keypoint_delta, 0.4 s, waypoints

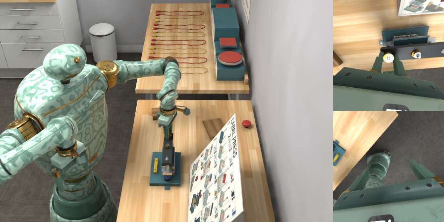R -345 1004 954, 0 100 0, -55 0 -84, 110. L -26 1190 1384, -1 100 0, -37 0 -93, 28. Base. Camera 2147, -2 61 79, 100 3 0

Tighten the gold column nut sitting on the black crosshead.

R500500500 L499500500501501536501501465 B500500500
